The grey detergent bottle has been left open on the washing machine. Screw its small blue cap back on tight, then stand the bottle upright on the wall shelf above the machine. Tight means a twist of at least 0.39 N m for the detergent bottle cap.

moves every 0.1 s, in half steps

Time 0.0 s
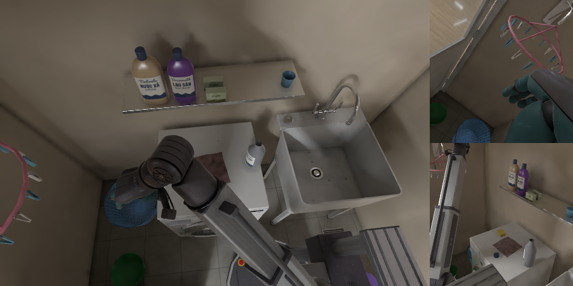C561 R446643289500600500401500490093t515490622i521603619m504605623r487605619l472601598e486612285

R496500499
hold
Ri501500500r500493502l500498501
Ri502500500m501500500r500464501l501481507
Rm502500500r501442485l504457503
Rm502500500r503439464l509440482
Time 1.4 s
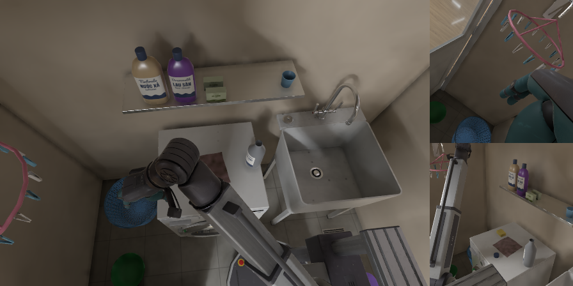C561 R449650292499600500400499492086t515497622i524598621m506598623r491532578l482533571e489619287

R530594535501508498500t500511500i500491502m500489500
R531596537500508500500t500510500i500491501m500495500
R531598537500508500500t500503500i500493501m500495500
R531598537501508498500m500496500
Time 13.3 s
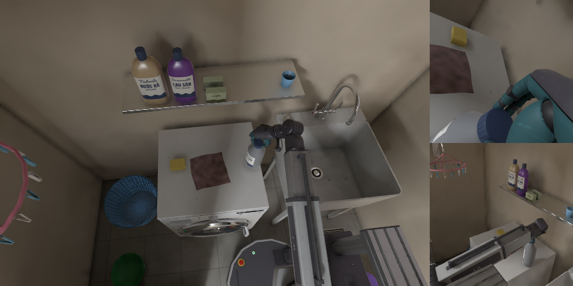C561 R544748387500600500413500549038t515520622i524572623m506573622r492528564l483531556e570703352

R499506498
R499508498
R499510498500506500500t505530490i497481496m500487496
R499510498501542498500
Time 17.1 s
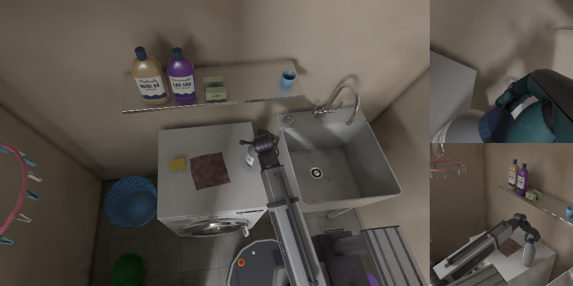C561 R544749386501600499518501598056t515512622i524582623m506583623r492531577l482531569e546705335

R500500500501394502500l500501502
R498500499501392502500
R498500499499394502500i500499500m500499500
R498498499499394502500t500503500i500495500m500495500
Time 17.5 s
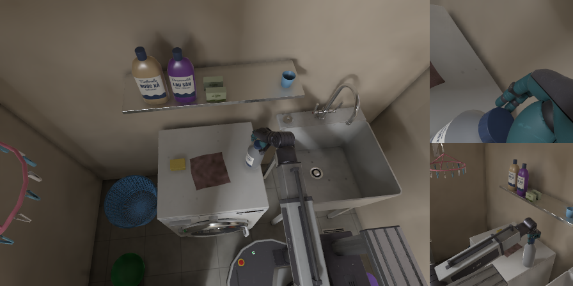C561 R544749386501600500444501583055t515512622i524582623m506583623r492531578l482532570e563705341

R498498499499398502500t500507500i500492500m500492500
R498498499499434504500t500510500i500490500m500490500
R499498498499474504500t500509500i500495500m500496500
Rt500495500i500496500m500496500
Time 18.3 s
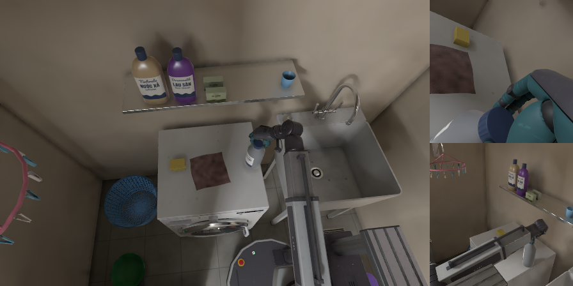C561 R544749387500600500412500547038t515519621i524572623m506573622r492530576l482532568e570705352

R499508498501506498500t504535487i497478495m499480493r500499496l502500496
R499508498501540498500r500499496l502500496
R498508499500574500500t504533488r500499496l501499496
R500508500500592500500t504530490i498481495m500483494r500499496l500499496
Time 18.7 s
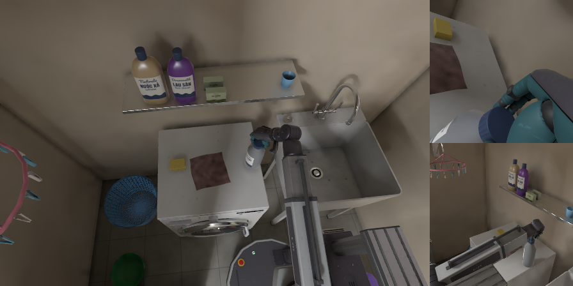C561 R544750387500600500422500563037t514519621i523571623m505572622r492529572l484531563e567705346

R501508498501596498500t503527492i499483497m501485496r500499496l500499496
R499508498501596498500t503524493i499485497m501487496r500499496
R499506498502596499500t503522494i498486497m500488496r500499496l500501498
R499506498502596499500t504519496i498488498m499489497r500500496
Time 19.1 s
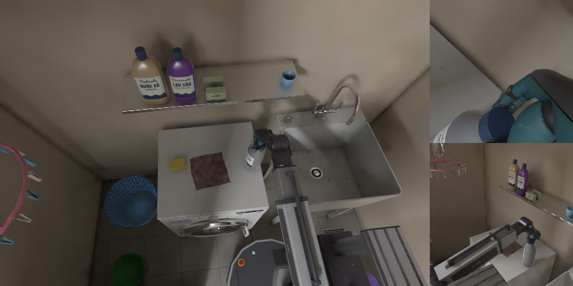C561 R544750387499600499489501599038t513519621i525571623m507572623r492528568l483530558e554706336

R497506497502590499500t504517497i498489498m499490498l500501499
R496506499501558498500t505517497r500500497
R496506499501524498500t505518496r500500497
Rt506520495m500490497
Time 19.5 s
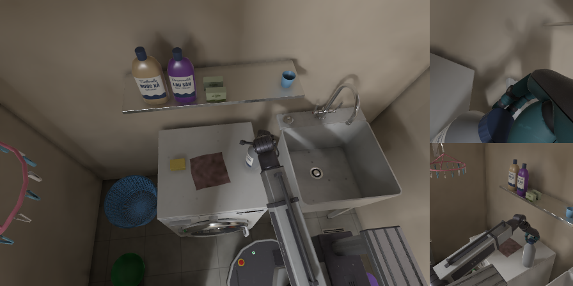C561 R545750387499600500532500595038t513517622i524570623m506571623r492528565l483531557e544706335

Rt505522495i498489498m500490497r500501498
R496504499t504517496i498491498m500492497
R496498499t501506499i499497499m500497499r499500500
R496492499t500499500i501500500m500501500r500499500
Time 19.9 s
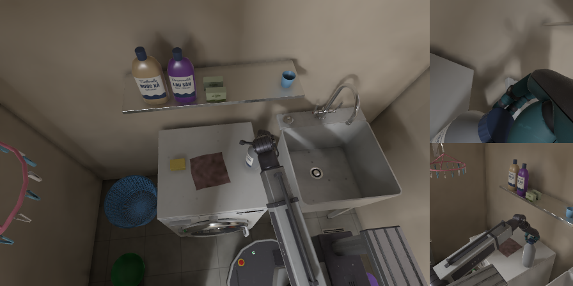C561 R545750387500600500532500595039t514517622i524571623m506572623r492529564l483531557e544706335

R496492499i501500500
R497494497t500499500i500501500m500501500
R497496495m500501500
R497498495500496500500t500497500i500503500m500503500
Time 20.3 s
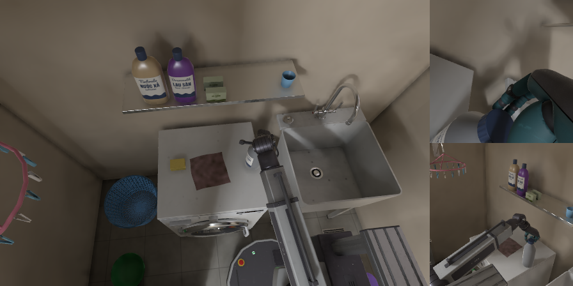C561 R544749386500600500532500595043t514515622i525572623m506574623r492528565l483531557e544705335

R497498497500476500500t500494500i500509500m500508500r500500503l500500503
R499498498500458500500t501494500i499513500m500511500r499502507l500500505
R501496498502462509500t501497500i499509500m500508500r499502507l499501510
R502496499501476519500t501500500m500503500r499501505l500500506
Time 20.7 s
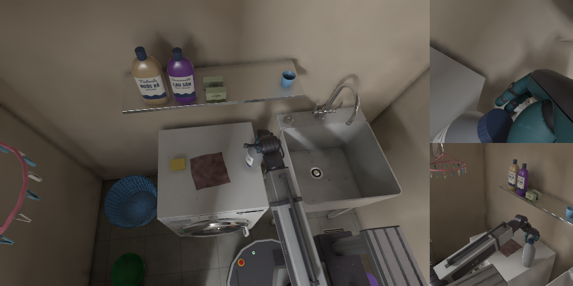C561 R544749386498600500510500599060t515509622i524584623m506584623r492529571l483531562e550705334

R504498499502482525500t500502500m500499500r500501503
R504500499500482529500t500502500i500499500r500501503l500501502
R502502499500482531500r500501503l500502504
R502502499498482531500r500501503
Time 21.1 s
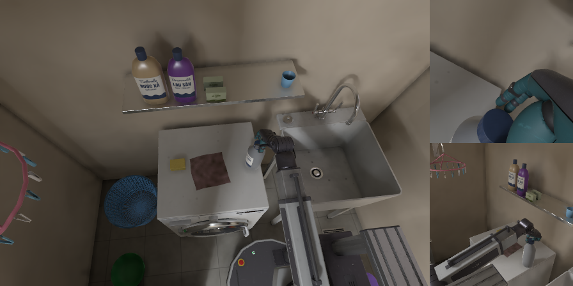C561 R544749386478598499496500600057t515511622i524584623m506584623r492530575l482532567e561706335

R504502499498482531500r500501503
R504500499496484530500
R504500501496484530500l500500501
R502502501494482529500l500500502
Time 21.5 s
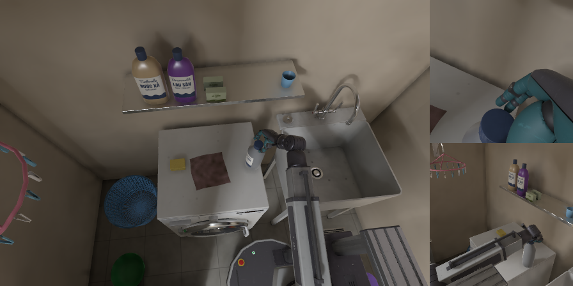C561 R545749386458590493484500599057t515512622i524583623m506584623r492531578l482533569e572710338

R502504501494482529500
R503502503492482529500
R501502502490482528500l500500501
R501502502491482527500
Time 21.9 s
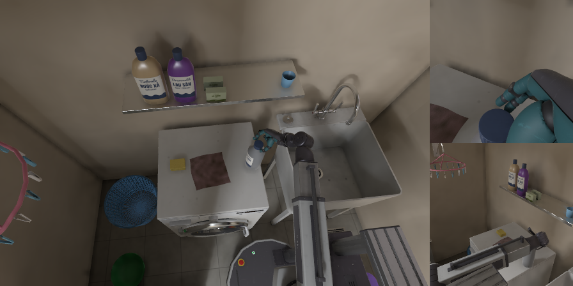C561 R545749386442579481470500595057t515512622i524583623m506583623r492531579l482533570e582715345

R502502501492484523500
R500502500493488519500
hold
R498500499499498504500
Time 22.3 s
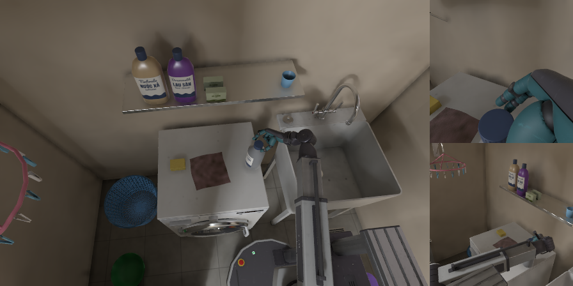C561 R545749387434570473462500592057t515512622i524583623m506584623r492531579l482533570e587719351

hold
hold
R499498498t500501500i500499500m500498500
R497496497t500504500i500496500m500495500
Rt500508500i500492500m500491500
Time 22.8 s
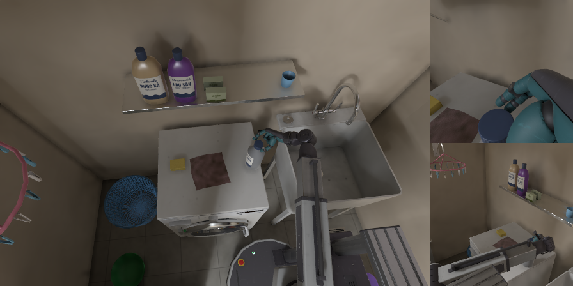C561 R545749386434569472462500592054t515513622i524582623m506582623r492531579l482533570e587719351

Rt500510500i500490500m500490500
Rt500509500i500489500m500489500
Rt500495500i500492500m500498500
Rt500502499i500496500m500496499r500500499
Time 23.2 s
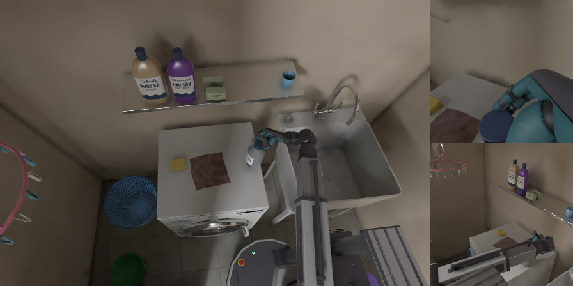C561 R545749386434569472462500592041t515517623i524573623m506574624r492531579l482533570e587719351

Rt502519495i499491498m500490496r500499496l501499498
R498504499t503534489i498486496m500484494l501499496
R498508499t504537487i498482495m500482493r500499496l502499496
R500514500t503537487i497480496m499480493r500499496l502499496
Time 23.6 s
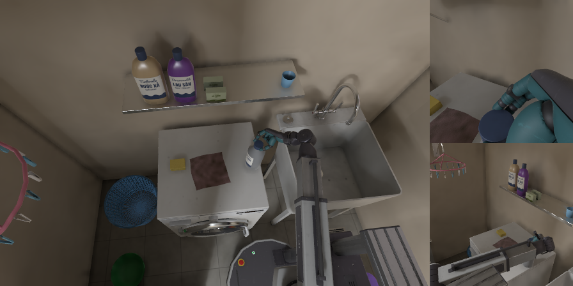C561 R545749387433569472462500592038t517518622i524571623m507572623r492530575l483531567e587720351

R500518500r500499496l501499496
R500522500t500536486i497480495r500499496l501499496
R500526500499504498500t500536487i497479495m499479493r500499496l501499496
R501526498499516498500r500499496l501500496
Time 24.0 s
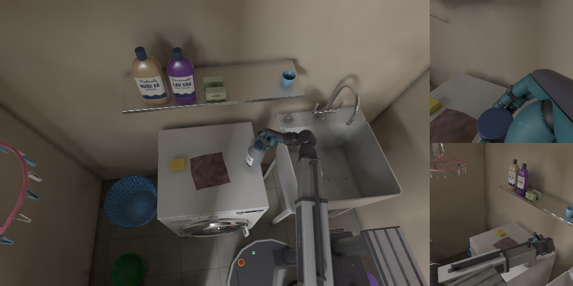C561 R545750387433569473462499592038t520518622i525571623m507572623r492529572l484530562e588721351

R501524496499530498500r500499496
R500522494499538498500t497536487r500499496
R500522494499538498500m497480493r500499496l500500498
R500522494499538498500
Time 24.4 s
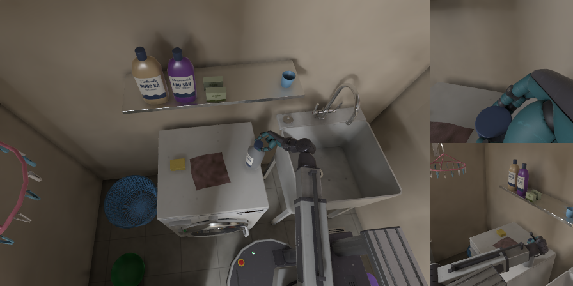C561 R546751387428569490485499599038t524518622i525571623m508571622r492528567l484530558e585722340

R498522493497540497500
R498520493497538497500
R498516493499538498500i496478494r500501498l500501500
R496514493501540496500
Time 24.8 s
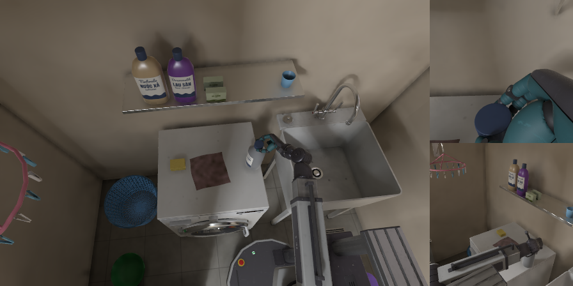C561 R547752386428569509513501599035t525519621i525572623m505568622r492528566l483530557e579723329

R494514492501540496500
R493514494501540498500r500501498
R491514495501536498500
R492514498499524498500
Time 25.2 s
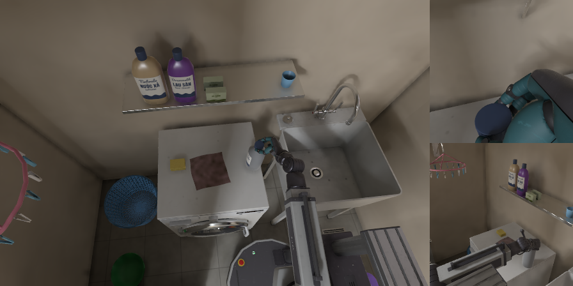C561 R547752385433569528539500592035t525519621i525571623m505568622r492529564l483531556e571723320

R494514500499510498500
hold
R496514501
Rt497527492i497484497m500488495
R496508501t498509498i499494499m500496498
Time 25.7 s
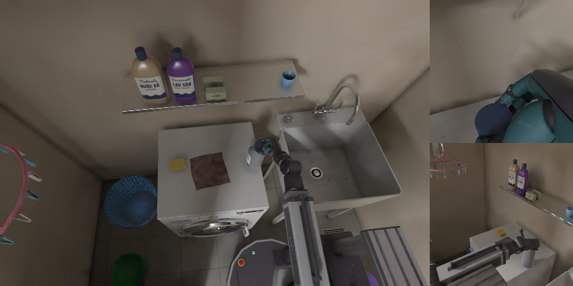C561 R546752385434569531543500590036t525519621i525572623m506568622r492529564l483531556e569723319

R496504501t500499500i500501500m500501500r500500501
R496498499r500499500
R496494499t499499500r500500499
R496492499i500501500m500501500r500500499
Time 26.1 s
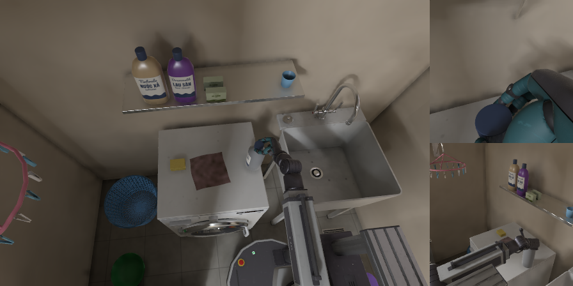C561 R546752385435570531543500590040t524517621i525573623m505570623r493529564l483531557e569722318

Rt500498500i500503500m500502500
R499494498t497495500i500507500m500509500r500500503l500500503
R499492498501498498500t494492501i499509500m501514500r499499505l499500505
R497488497499486496500t493495501m501513500r499501509l499501510
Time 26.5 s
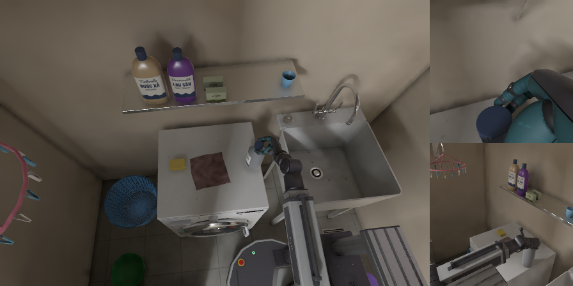C561 R546751385435570531543500590053t522512622i525580623m505579623r492528567l483531559e569721318

R496484499498472493500t494499500i499504500m501506500l500500506
R497488503498466493500i499501500m501500500l501500506
R499494504498464491500t498502500m500498500r500501503l500500505
R499498504498464491500r500501503
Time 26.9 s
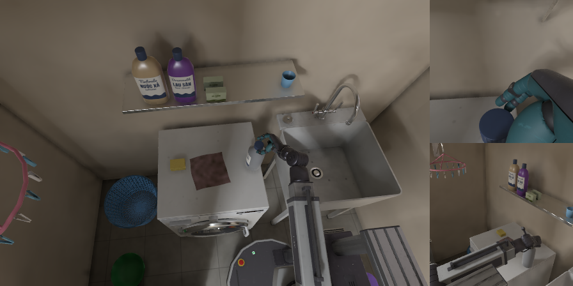C561 R546749385434574512518499598058t516511622i524583623m507584623r492530576l482531568e574718325

R499498504498464491500
R497498503498464491500r499501502l500501502
R497498503498468491500
R498498501499480496500
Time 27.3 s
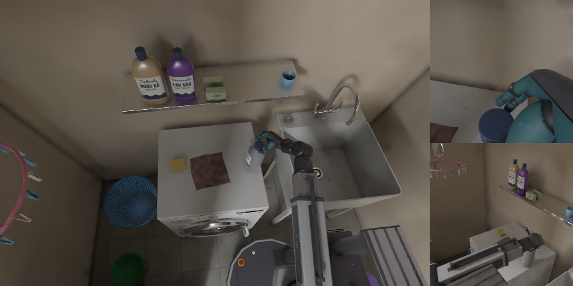C561 R546749385438578496494500600057t515512622i524583623m506584623r491531578l482532570e579716334

hold
hold
Rt500501500m500498500
R496498499t500504500i500497500m500496500
Rt500507500i500493500m500492500
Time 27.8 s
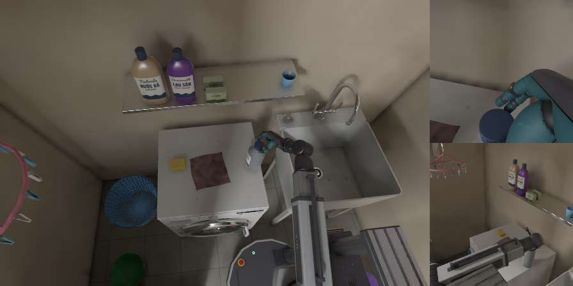C561 R546748385438578495493500600055t516513622i524583623m506582623r491531579l482532570e579715335

Rt499510500i500490500m500490500
Rt499509500i500491500m500489500
Rt500495500i500493500
Rt500501499m500497499r500500499
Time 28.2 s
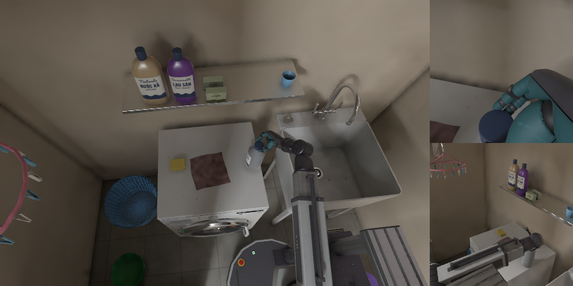C561 R546748385438578495493500600042t515517623i524574623m506574624r491531579l482532570e579715335

Rt502518495i499489498m500491497r501499496l501500498
Rt503534489i498485497m499486495l502499496
Rt504536487i498482496m499483494r500499496
R498504499t504537486i497478495m499479493r500499496l502500496
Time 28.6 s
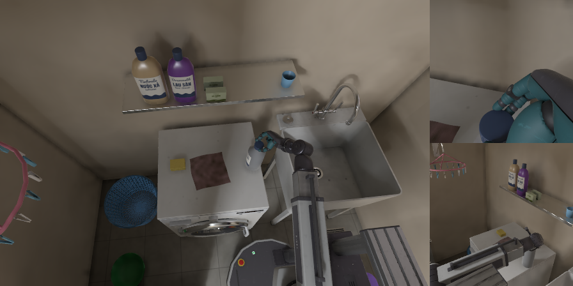C561 R546748385438578495493500600038t515519622i525572623m506573623r492530575l483531566e579715335

R498508499r500499496l502500496
R499512498500504500500r500499496l501499496
R497516497501512498500r500499496l501499496
R497520495499524498500i497477494r500499496l500499496
